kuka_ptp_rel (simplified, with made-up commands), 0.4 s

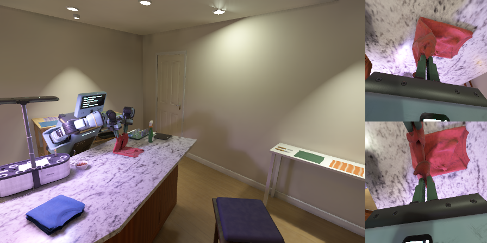R joints 152 20 -94 75 -61 90 -35, 564 -61 168, 6 24 -97, 100 2 7, 6. L joints 140 22 -74 78 107 -95 -27, 564 53 170, 8 -34 -94, 100 3 7, 4. Torso joints 310. Base. Camera 1608 -1334 727, -32 92 -25, 94 34 5

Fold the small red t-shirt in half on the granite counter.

R: PTP_REL {A1 -2.48, A2 -3.07, A3 -1.26, A4 -6.55, A5 -3.48, A6 -1.90, A7 -3.91}
R: GRIP(6.8)
L: PTP_REL {A1 -2.14, A2 -1.95, A3 -0.73, A4 -6.44, A5 -3.88, A6 1.73, A7 -6.88}
L: GRIP(6.7)
